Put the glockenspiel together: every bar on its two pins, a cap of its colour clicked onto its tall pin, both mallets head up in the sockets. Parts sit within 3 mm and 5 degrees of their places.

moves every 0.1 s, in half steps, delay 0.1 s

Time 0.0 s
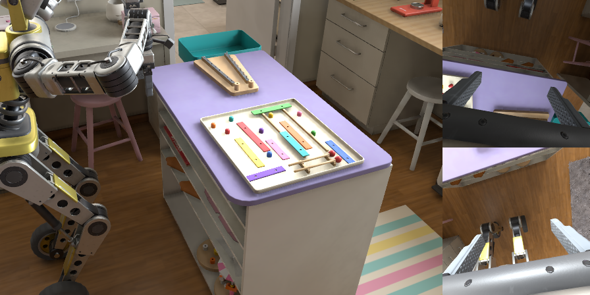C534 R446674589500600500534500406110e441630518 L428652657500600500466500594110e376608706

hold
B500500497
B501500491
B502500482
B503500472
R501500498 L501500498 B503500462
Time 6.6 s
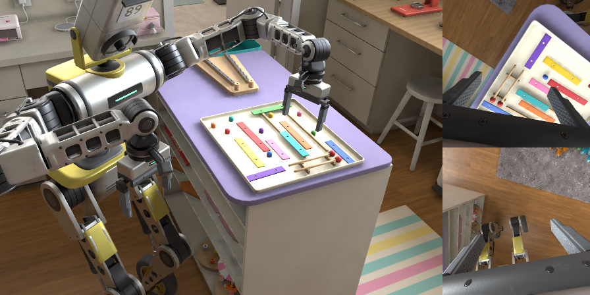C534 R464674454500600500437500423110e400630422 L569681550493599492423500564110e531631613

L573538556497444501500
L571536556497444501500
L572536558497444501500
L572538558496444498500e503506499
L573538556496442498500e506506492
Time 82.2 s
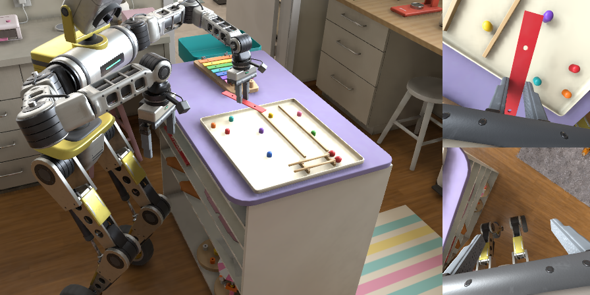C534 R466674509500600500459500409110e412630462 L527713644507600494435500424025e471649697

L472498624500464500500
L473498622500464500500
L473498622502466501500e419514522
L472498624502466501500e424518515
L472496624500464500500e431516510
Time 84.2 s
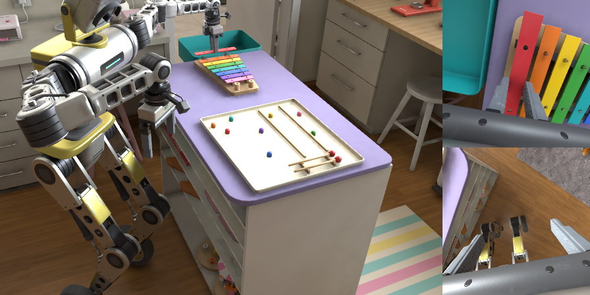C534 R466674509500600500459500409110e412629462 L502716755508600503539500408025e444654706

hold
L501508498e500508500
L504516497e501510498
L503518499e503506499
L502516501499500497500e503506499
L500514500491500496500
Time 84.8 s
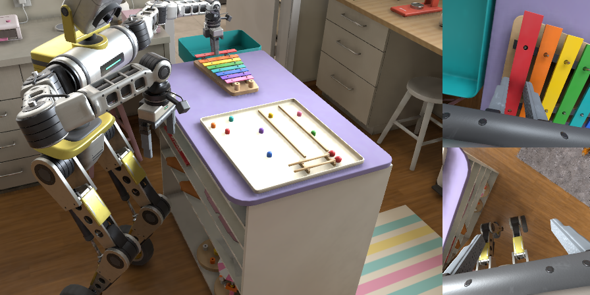C534 R466674509500600500459500409110e412630462 L502719755508600503539500408025e445656705

L500512500484500492500
L500506500487500494500
hold
hold
L500502500500500500510
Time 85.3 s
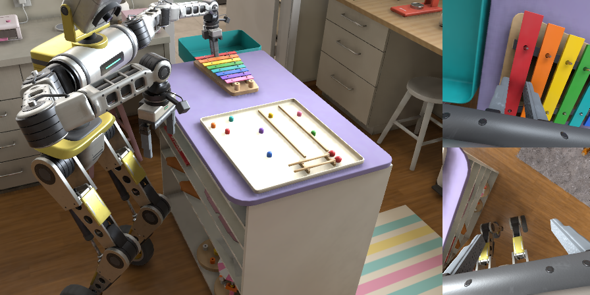C534 R466674509500600500459500409110e412629462 L502721755512599495539491408025e448657705

L500502500500500500503
L500496500
L500480500
L501464494
L502458468
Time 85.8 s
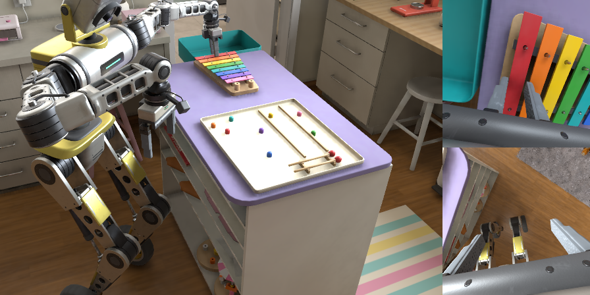C534 R466674509500600500459500409110e412629462 L503718755512599495539491408028e446656705

L505462438501500498500
L507478410504500497500e429508504
L508494393504500497500e432510499
L512502382504500497500e444508496
L511504375501500498500e464506496
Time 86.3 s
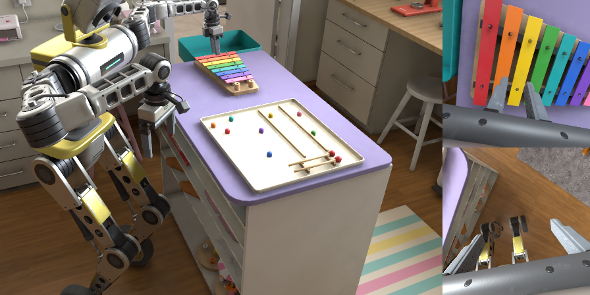C534 R466674509500600500459500409110e412630462 L504712736514599498539492408028e431656706

L512506371502500496500e475502497
L510506370502498496500e487500499
L510506370501498498500e502498501
L512506371502500496500e517502501
L512504371504500497500e531498504
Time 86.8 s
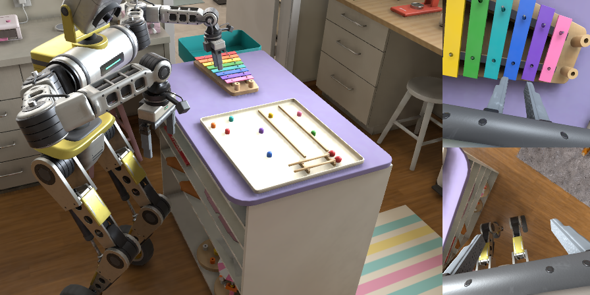C534 R466674509500600500459500409110e412629462 L507713698517599502540495408028e427656706

L510504372504500497500e549494503
L510504372e565494502
L511504373501500498500e582492499
L511504375502498496500
L511504375504498497500
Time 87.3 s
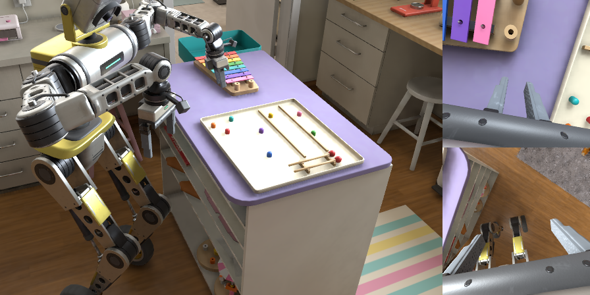C534 R466675509500600500459500409110e412629462 L509714662519598505539497408028e447654705

L511504375504498497500
L511504373502498496500
L510502372502500496500
L509504374504500497500
L511508383e613478396
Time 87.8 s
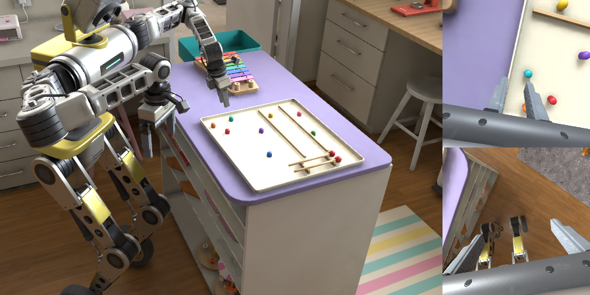C534 R466674509500600500459500409110e412629462 L512715627522597509540499408028e485647687

L508516398501498498500
L505524434501500498500
L501532470
L502522492
L500508500
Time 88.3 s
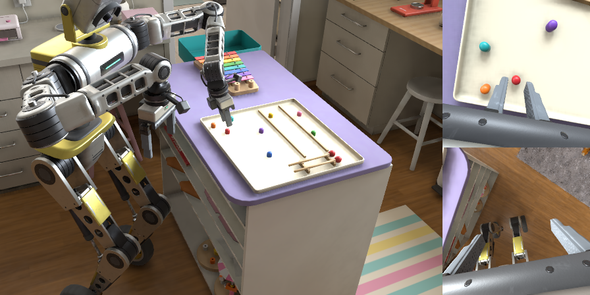C534 R466674509500600500459500409110e412629462 L513721608523597511541500409028e498647671

hold
hold
L502516501
L503530499
L501534498
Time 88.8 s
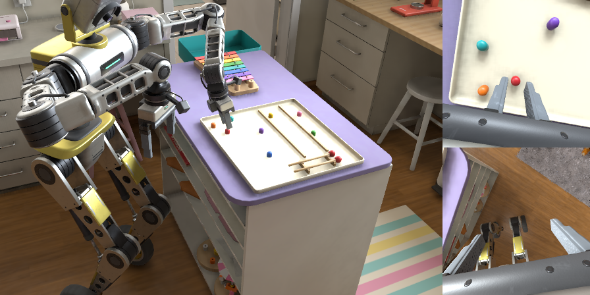C534 R466674509500600500459500409110e412629462 L513724608523597510540500409028e498648671

L500530500501498498500
L500518500
L500506500500500500500
hold
hold
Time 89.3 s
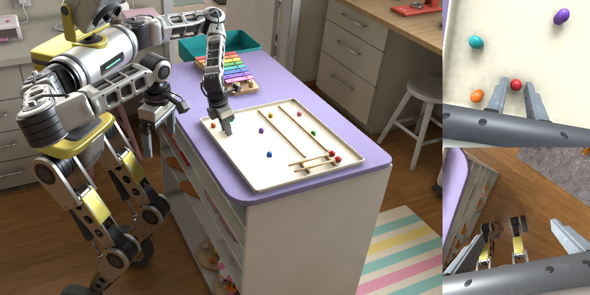C534 R466674509500600500459500409110e412629462 L514729608524597511541500409028e499650669

L500498500500500500472
hold
hold
hold
L500490500
L500472500
